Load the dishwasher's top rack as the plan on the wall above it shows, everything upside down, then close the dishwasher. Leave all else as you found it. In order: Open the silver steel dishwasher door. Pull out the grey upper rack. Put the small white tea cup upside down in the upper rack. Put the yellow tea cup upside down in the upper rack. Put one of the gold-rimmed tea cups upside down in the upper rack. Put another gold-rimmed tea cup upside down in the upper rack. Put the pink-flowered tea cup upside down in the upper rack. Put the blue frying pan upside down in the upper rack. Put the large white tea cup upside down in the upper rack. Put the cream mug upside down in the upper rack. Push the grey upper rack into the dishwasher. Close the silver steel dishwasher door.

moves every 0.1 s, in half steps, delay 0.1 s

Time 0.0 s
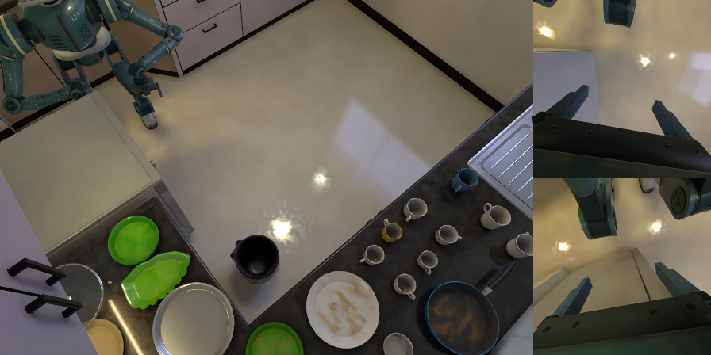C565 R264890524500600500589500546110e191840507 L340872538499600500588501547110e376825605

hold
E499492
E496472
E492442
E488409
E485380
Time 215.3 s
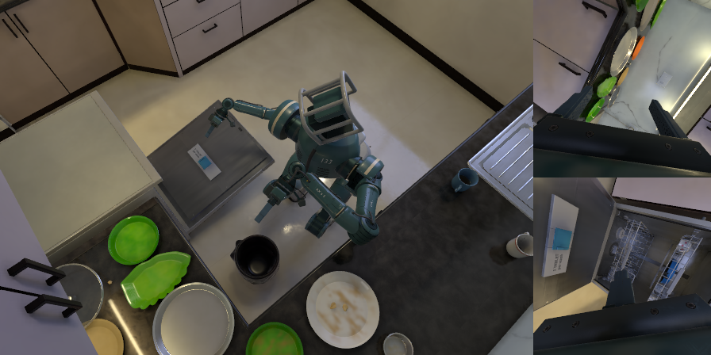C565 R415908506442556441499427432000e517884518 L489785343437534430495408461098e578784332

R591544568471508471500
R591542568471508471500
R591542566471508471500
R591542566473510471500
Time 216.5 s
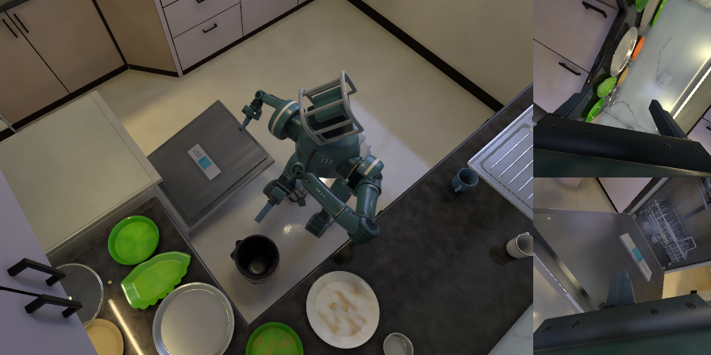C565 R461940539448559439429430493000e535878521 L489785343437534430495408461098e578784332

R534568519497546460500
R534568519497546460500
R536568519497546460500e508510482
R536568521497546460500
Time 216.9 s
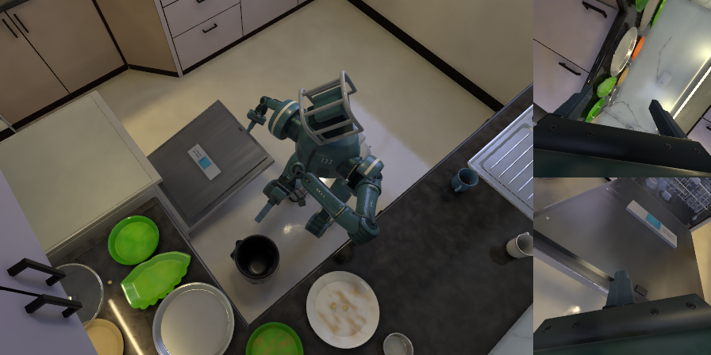C565 R468954543449573455414453521000e540879517 L489785343437534430495408461098e578784332

R538568519497546458500
R538568519497544458500
R538566519497544460500
R538562517497544462500
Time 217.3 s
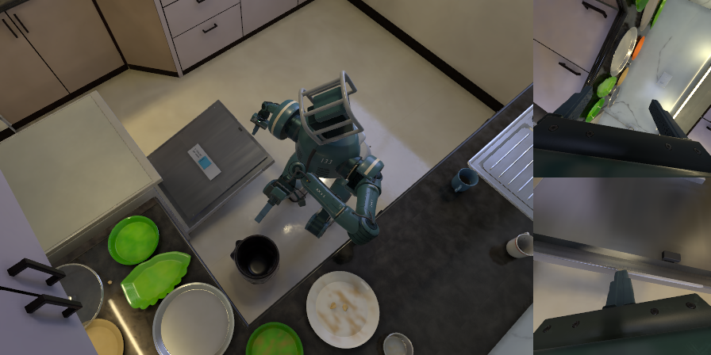C565 R477968548460586468416480551000e539881515 L489785343437534430495408461098e578784332

R534556517497540466500
R526544513499530474500
R518528508500520482500
R508514502500510490500
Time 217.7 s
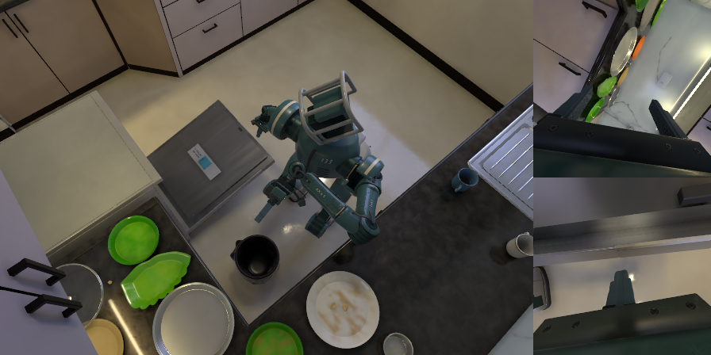C565 R483979551473593476431499573000e534882516 L489785343437534430495408461098e578784332

hold
R500500500
hold
hold
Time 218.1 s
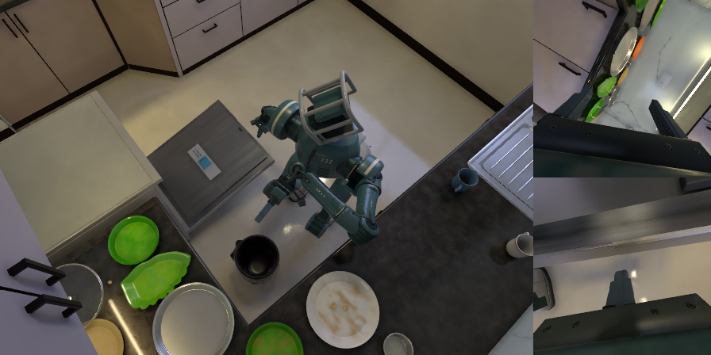C565 R484980551474594476432500574000e533883516 L489785343437534430495408461098e578784332

hold
hold
R502500502
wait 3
R492508496
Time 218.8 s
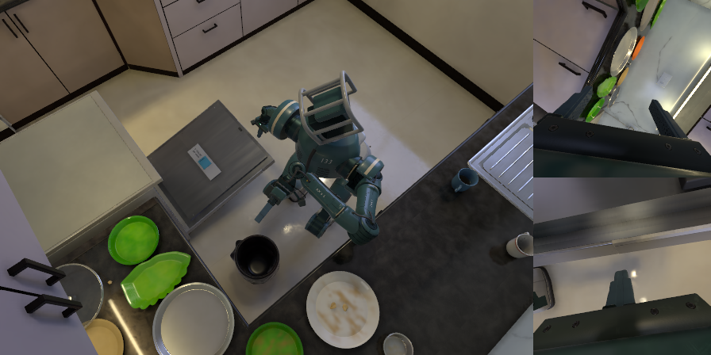C565 R484980551474594476432500574000e533882516 L489785343437534430495408461098e578784332

R486516490
R474526481
R468532477
R465530475
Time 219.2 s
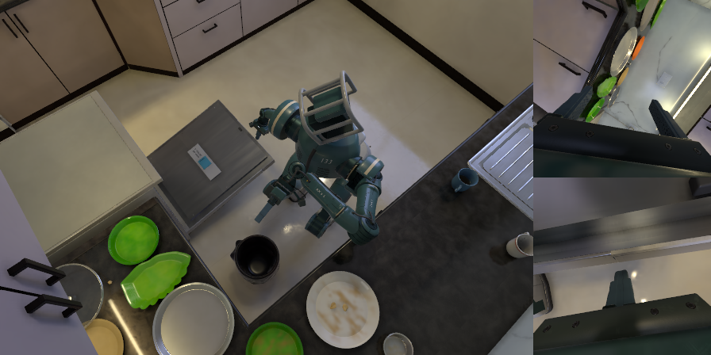C565 R480984548474594476432500574000e530884515 L489785343437534430495408461098e578784332

R470518479
R478496484
R478474484498498502500
R476458481496498506500
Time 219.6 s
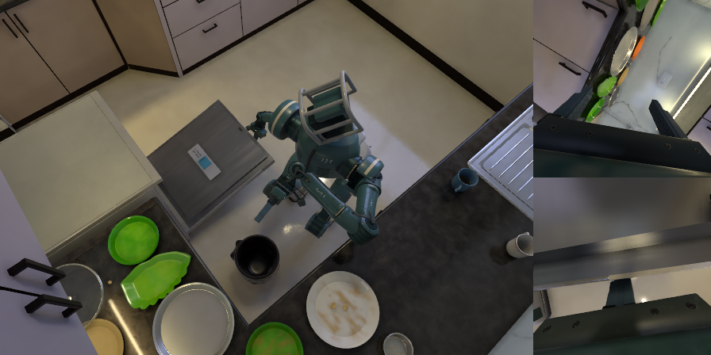C565 R477987546475594477433500574000e525886514 L488785343437534430495408461098e578784332

R474448481494498506500
R470436477494498508500
R467422475492496510500
R461406469490496514500
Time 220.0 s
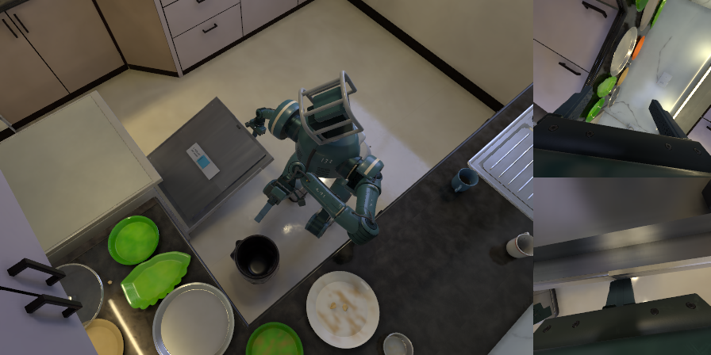C565 R474973544472592474433501574000e536882515 L489785343437534430495408461098e578784332

R455394465488498514500
R451388463488498516500
R449388461486496516500
R445388459486496516500
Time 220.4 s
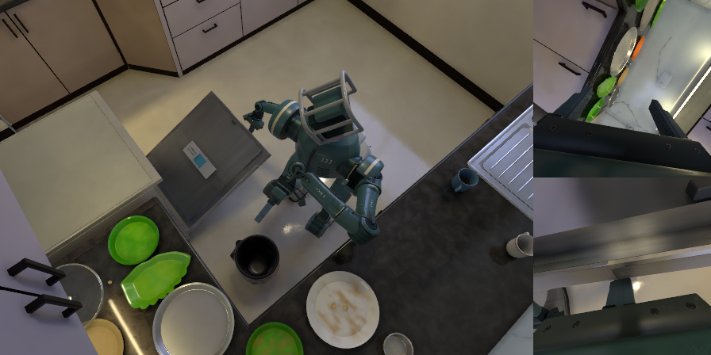C565 R469954540465588469433500575000e544879515 L489785343437534430495408461098e578784332

R443390457488496516500
R441390457488496516500
R439390455486496516500
R437392455488498516500
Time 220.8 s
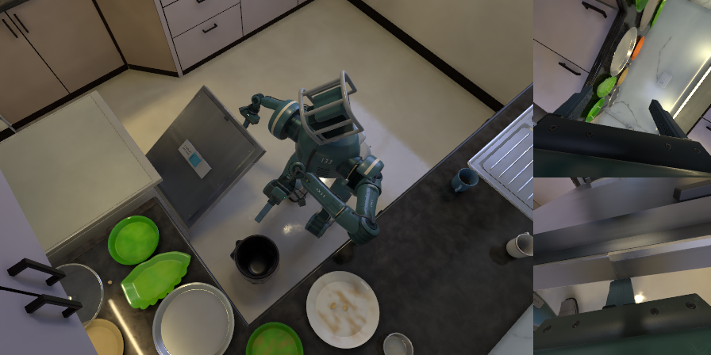C565 R459930532456580460433501574000e548876517 L489785343437534430495408461098e578784332

R437394455488498516500
R435396453488498516500
R435398451488498514500
R433400450488498514500
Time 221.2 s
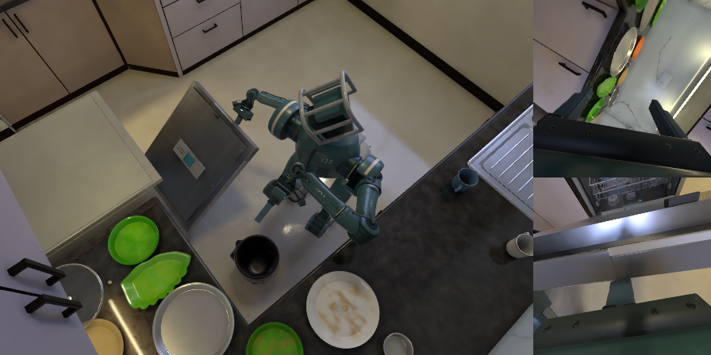C565 R449912524450573454433500574000e546875518 L489785343437534430495408461098e578784332

R433402450488498514500
R431404448488498516500
R429406446488498516500
R427408444488500516500
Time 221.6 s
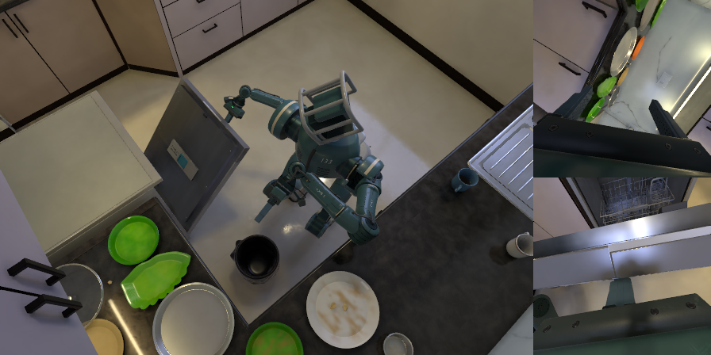C565 R435892513444563447432501573000e536876523 L489785343437534430495408461098e578784332

R425410444488500518500
R423414442486500518500
R421418440486500518500
R421422438486502518500
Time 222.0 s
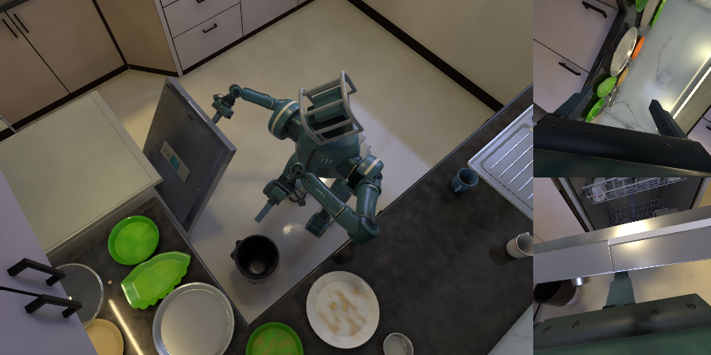C565 R422878502439554442432501573000e526877525 L489785343437534430495408461098e578784332

R419424438488502518500
R419428436488500516500
R417432434486500516500
R417438434486500518500
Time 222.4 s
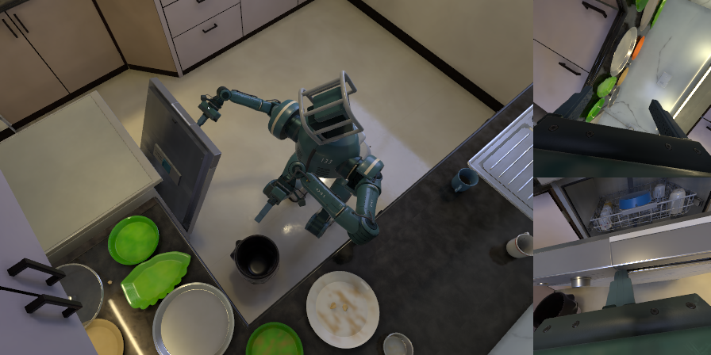C565 R405864490434543438432501573000e509878525 L489785343437534430495408461098e578784332

R415444434488500518500
R415448432488500516500
R413450432486502514500
R413456432486502514500
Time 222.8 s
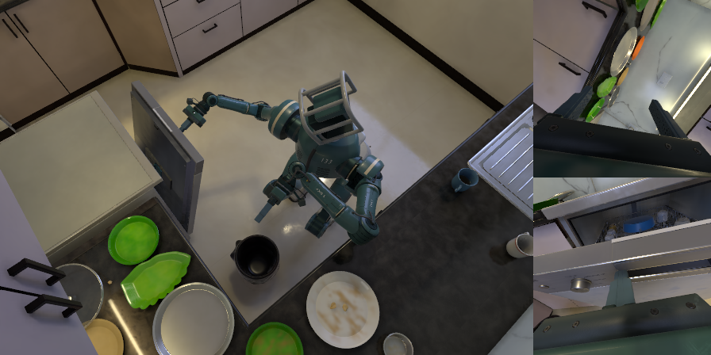C565 R387854476431530435432500573000e491877521 L489785343437534430495408461098e578784332

R413462432488500516500
R415468432488500514500
R417470436488500514500
R425474440490500512500
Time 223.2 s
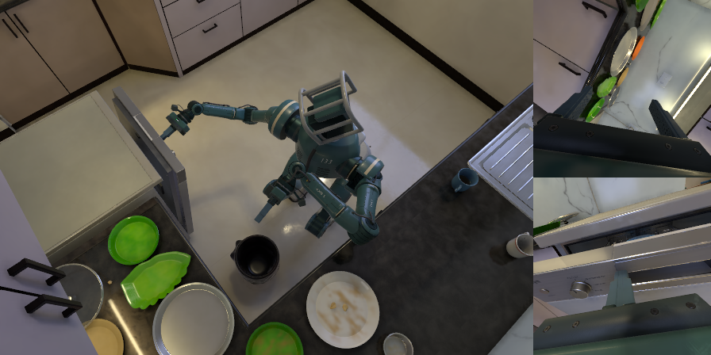C565 R369847461428517433432501573000e475873514 L489785343437534430495408461098e578784332

R433480447492502512500
R445484455494502510500e459482465
R457490465494500506500e467484471
R471494475496500504500
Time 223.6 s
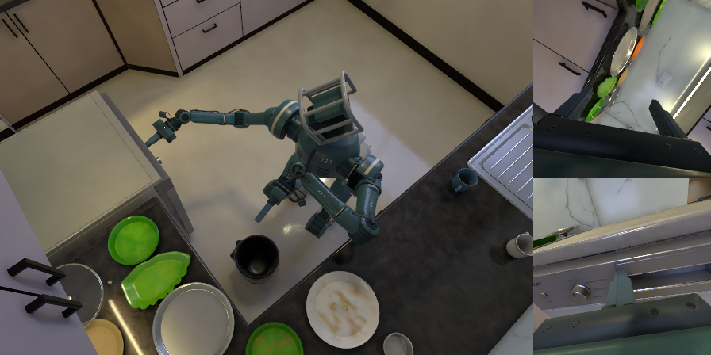C565 R355843450427507432432500573000e462869504 L489785343437534430495408461098e578784332

R480500484498500502500
R490502492
hold
R500502500500500500500
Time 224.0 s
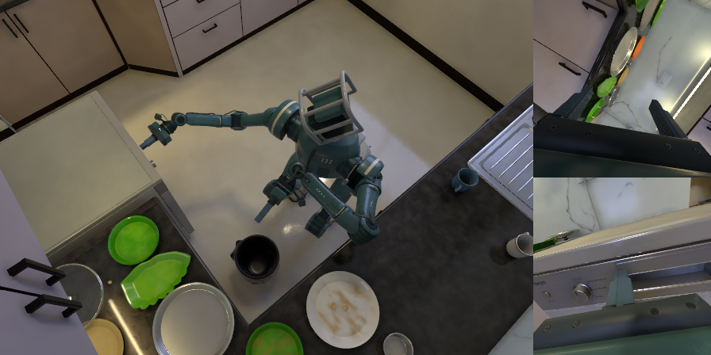C565 R352843448427506432432500573000e460868501 L489785343437534430495408461098e578784332

hold
hold
R510500508
R522500518498500502540
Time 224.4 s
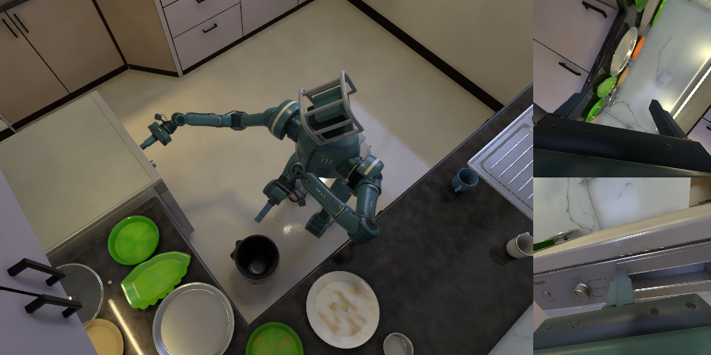C565 R352843448427506432432500573000e460868501 L489785343437534430495408461098e578784332

R533500531498500502540
R541500539498500502540
R541498539500500500540
R537498535500500500540
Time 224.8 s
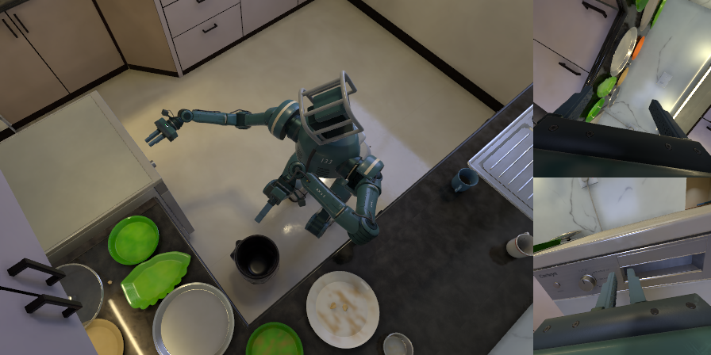C565 R360843455426504432432500574023e466872505 L489785343437534430495408461098e578784332

R535498533500500500540
R535500533500498500540
R535498531500498500540
R535498531500500500540
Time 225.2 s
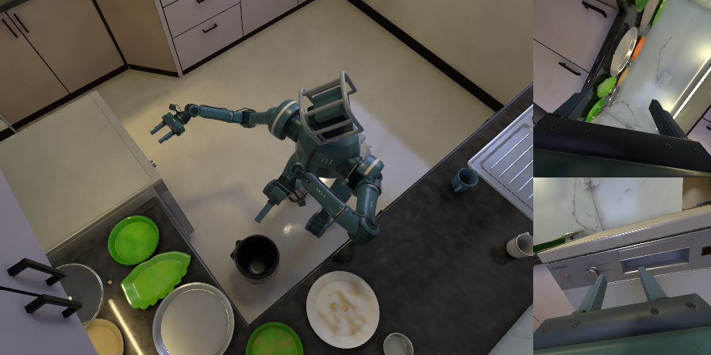C565 R367842462427504432432500573059e472875509 L489785343437534430495408461098e578784332

R533498531500500500540
R529498529500500500537
R522500520
R514500512
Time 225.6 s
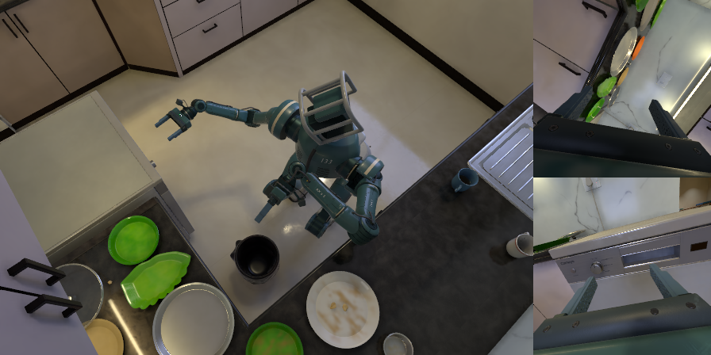C565 R375842469427504432432500574100e479877512 L489785343437534430495408461098e578784332

R508500506
hold
hold
hold
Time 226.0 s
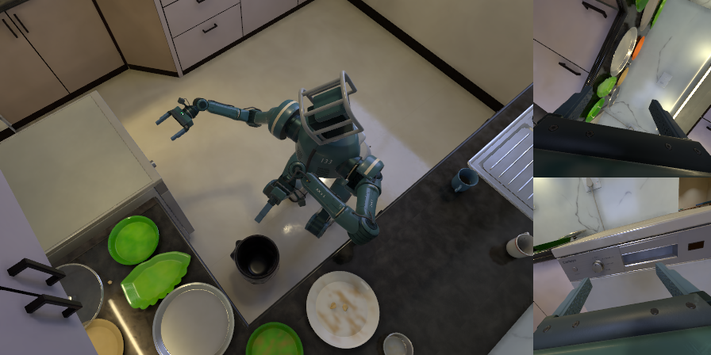C565 R376842470427504432432500573110e480878513 L489785343437534430495408461098e578784332

hold
hold
hold
hold
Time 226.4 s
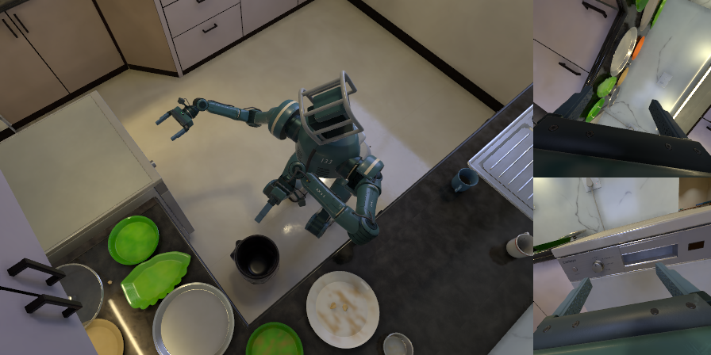C565 R376842470427504432432500573110e480878513 L489785343437534430495408461098e578784332

hold
hold
hold
hold
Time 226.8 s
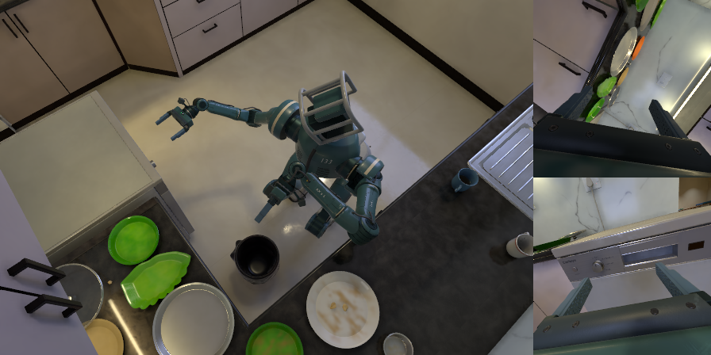C565 R376842470427504432432500573110e480878513 L489785343437534430495408461098e578784332

done
